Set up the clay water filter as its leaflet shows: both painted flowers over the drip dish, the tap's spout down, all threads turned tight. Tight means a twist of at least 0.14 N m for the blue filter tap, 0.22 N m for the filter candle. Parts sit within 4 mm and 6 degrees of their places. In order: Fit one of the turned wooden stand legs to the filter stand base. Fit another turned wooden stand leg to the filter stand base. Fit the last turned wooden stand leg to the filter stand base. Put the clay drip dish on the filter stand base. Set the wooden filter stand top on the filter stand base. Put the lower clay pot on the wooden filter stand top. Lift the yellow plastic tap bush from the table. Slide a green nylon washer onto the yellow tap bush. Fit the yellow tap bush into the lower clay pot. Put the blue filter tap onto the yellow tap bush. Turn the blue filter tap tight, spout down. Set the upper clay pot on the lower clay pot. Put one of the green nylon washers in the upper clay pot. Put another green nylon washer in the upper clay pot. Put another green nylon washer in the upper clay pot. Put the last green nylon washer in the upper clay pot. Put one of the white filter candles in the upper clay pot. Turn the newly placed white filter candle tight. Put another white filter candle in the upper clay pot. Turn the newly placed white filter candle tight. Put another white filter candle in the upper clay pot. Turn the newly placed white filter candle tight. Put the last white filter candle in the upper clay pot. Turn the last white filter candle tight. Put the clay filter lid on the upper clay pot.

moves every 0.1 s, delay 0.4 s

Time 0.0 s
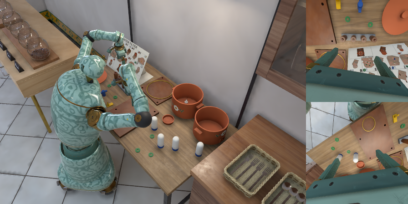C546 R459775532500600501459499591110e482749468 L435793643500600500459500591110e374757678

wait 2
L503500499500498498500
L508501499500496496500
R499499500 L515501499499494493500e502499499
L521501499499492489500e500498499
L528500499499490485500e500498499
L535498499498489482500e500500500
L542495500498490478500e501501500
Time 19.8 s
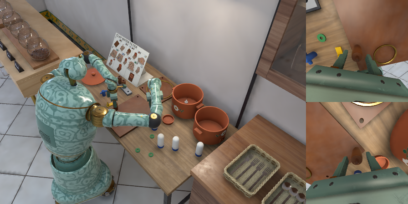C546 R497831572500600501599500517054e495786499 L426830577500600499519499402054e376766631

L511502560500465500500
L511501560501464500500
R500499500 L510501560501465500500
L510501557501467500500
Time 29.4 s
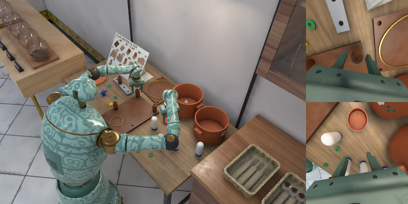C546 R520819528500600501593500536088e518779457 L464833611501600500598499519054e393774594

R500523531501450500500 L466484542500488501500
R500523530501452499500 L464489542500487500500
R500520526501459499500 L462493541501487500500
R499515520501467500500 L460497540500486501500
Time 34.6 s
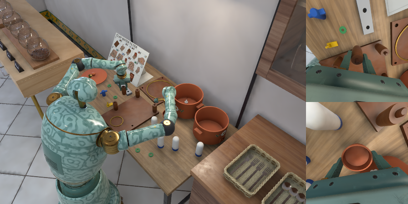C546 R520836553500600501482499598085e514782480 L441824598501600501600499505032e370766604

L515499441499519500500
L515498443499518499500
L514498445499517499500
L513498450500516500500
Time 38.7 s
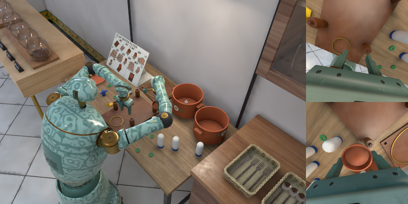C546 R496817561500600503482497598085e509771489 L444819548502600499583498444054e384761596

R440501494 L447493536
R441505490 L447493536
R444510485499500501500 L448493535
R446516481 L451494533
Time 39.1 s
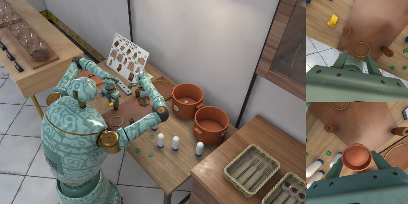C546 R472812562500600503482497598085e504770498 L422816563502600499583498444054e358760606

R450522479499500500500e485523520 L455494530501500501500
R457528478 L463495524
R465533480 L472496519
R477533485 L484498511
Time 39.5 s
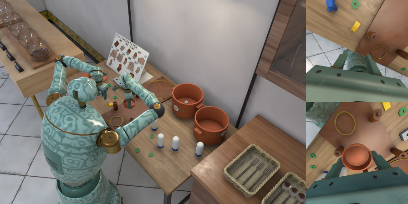C546 R447815557500600502482498598085e498774507 L400813578502600500583498444054e329762605

R487530491499500501500
R495517495 L499500500
R498506498500500500500
hold
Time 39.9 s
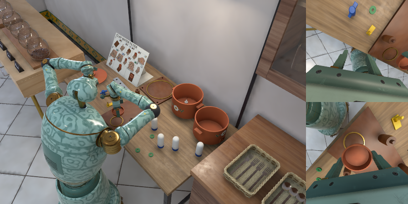C546 R430828549500600501482499598085e493785513 L386811587502600500583499444054e314765601

hold
hold
hold
R500509500
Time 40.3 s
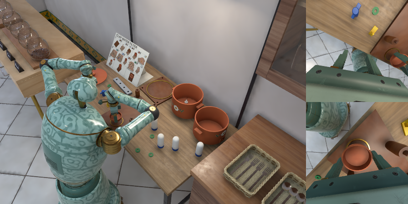C546 R428834547500600501482499598085e492788513 L385811588501600500583499444054e314765601

R501519501
R501522501
R500519501
R499515499
R500510499
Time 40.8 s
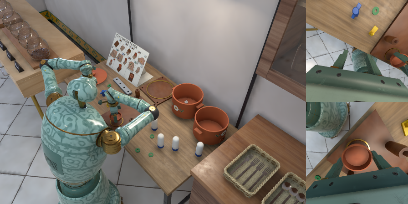C546 R428837547500600501482499598085e492790513 L385811588501600501583499444054e314765601

R500505499
hold
hold
R500501500500501500519
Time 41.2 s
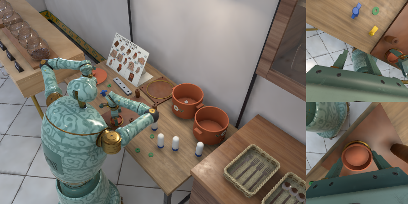C546 R429845548500600501482499598085e492794512 L385811588501600500583499444054e314765601

hold
hold
hold
hold
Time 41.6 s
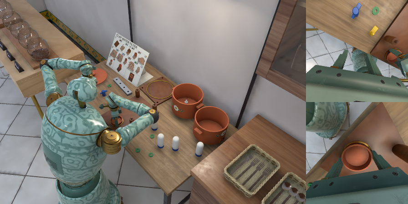C546 R429846548500600501483499599099e492795512 L385811588501600500583499444054e314765601

hold
R499484499e500494501
R499467499e500484503
R499455499500499500500
R500452500
R500456500
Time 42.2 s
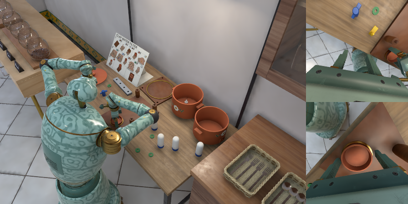C546 R429846548500600501483499599104e492794512 L385811588501600500583499444054e314765601

R500465499
R500480499
R500493500
hold
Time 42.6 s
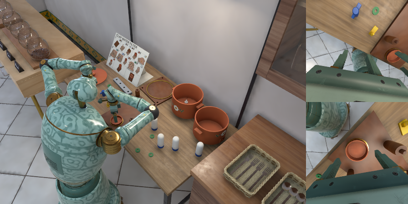C546 R429827548500600501482499598104e492782513 L385811588501600500583499444054e314765601

hold
hold
hold
hold
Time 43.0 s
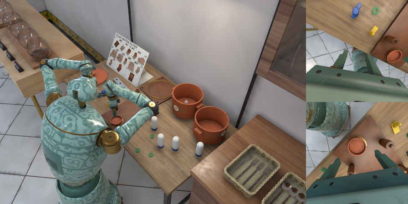C546 R428820548500600501482499598104e492778513 L385811588501600500583499444054e314765601

B502501501
B506502503
B509503506
B511505507
R499499499 B513506508
B516507510
B518507511
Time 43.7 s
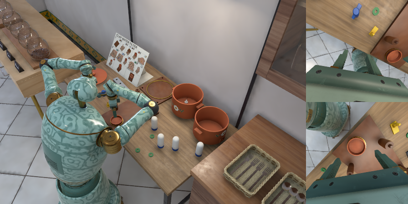C546 R429820550500600501482499598104e492778517 L385811589501600501583499444054e314765603

B519508512
B520509513
B521509513
B521509513
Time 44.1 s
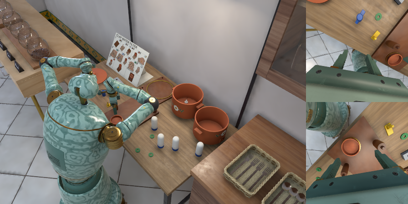C546 R428820557500600501479499598104e492778527 L383811596501600501584500446054e312765608

B521509514
B521509513
B520509512
B518508511
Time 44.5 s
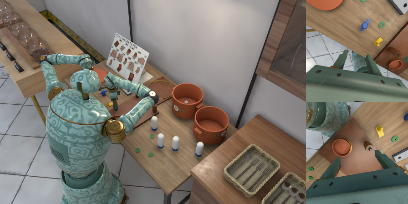C546 R427820569500600501475499597104e492778541 L381811606501600501586499450054e309765615

B516507510
B514506509
B512505508
B509504506
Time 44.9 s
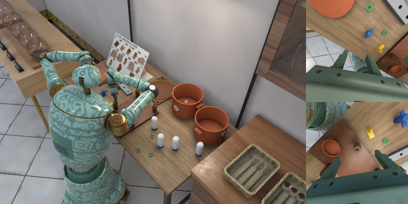C546 R425820580500600501472499596104e492778554 L378811615501600501588499453054e306765621

B506503504
hold
hold
hold
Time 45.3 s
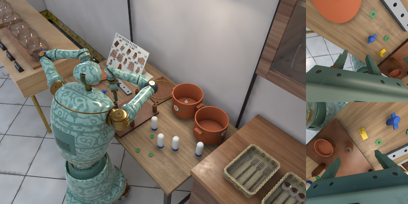C546 R424820587500600501469499595104e491778562 L376811621501600501589499455054e303765625

R508486499501508500460 L513503501502499500472
R518474499501517500460 L528507504503498499500
R537475498502523500460 L543509505505497499500
R552484497502525500460 L550511506506496498500
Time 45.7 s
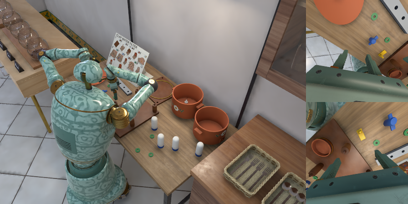C546 R424820588500600501469499595104e491778563 L375811622501600501590499456054e303765626

R561492496502526500465e540502460 L556513507506496498500
R562497496502525500500e536505458 L557514508506496497500
R564499496502524500500e533505455 L558514508507496497500
R564500496501524500500 L558513508508496497500
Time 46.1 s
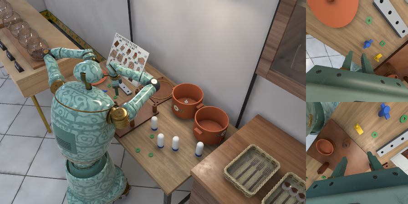C546 R435811588500600503494497600046e501774554 L388814624501600506591501459026e319763633

R563500499501524500500 L558513508507496497500
R562500504502524500500 L558513508507496497500
R561500512502524501500 L557513508507496497500
R559500520502525501500 L557513508507497496500
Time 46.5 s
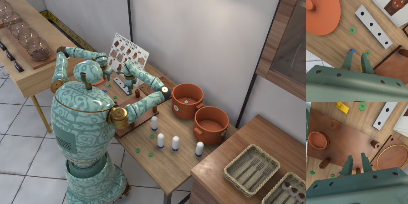C546 R461810587500600506530494595026e516776536 L412821628503599515593502464026e343764637

R556500530502525501500 L558514508507497496500
R552500536503524500500 L557514508507496496500
R550500540503524500500 L557513508507496496500
R549499541503523501500 L557512508507496496500
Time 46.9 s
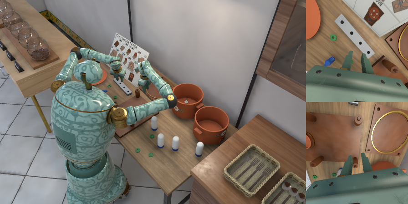C546 R487810591500600508562494579026e521776525 L436827632505597524595503470026e366767634

R548500541503523501500e484500533 L553511507507497497500
R549504541503525501500e478501539 L549510507507497497500
R544517538503528501500 L540508506505498497500
R536531532504530501500 L531506504504499497500
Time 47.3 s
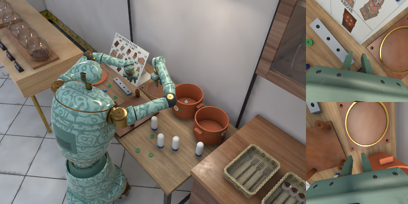C546 R509810606501599510585494552026e517775532 L460833635507594533597502475026e388772625

R523545521504528501500 L518503503503499498500
R511551511503524501500
R504546505503519501500
R500536502503514501500
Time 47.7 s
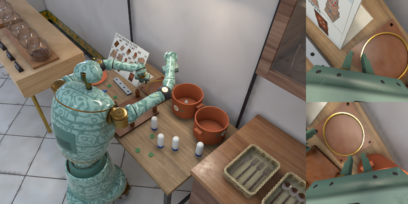C546 R528815622500599513599497516026e507777549 L479837638507592540598501480026e404779611

R499520501502507500500
R499507500
R499500500500500500500
hold
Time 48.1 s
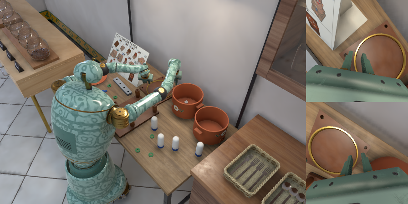C546 R533834626502599516599501483026e506788550 L482838639508591541598500480026e406780609

hold
hold
hold
R499499500
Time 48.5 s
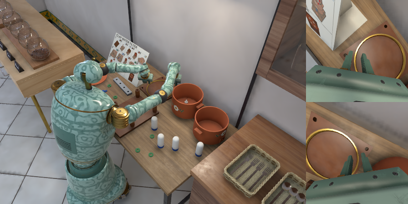C546 R533838627502599516598501479026e506789550 L482838639508591542598500480026e405780609

R499499501 L499499500
hold
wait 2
R499511499 L499511499
R499523499 L499523499
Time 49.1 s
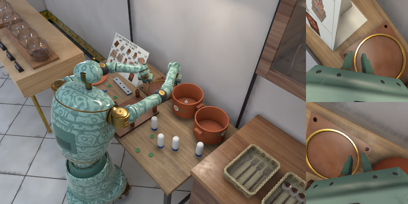C546 R533838627502599516598501479026e505789550 L482838639508591542598500480026e405780609

R500527500 L500528499
R500523500 L501523499
R499513499 L500513498500501499500
hold
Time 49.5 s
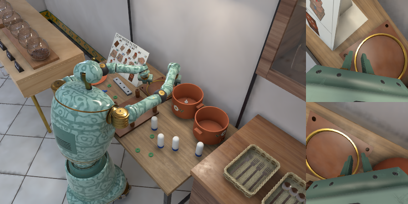C546 R533842627502599516598501479026e505792550 L481843639508591542598500480026e405783609

hold
hold
R500499500500500500474 L499499500500500500474
hold
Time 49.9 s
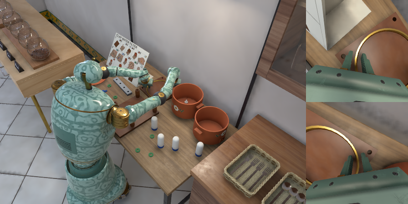C546 R533849627502599516598501479026e504795550 L482849639509591542598500480026e406786608

hold
hold
hold
hold
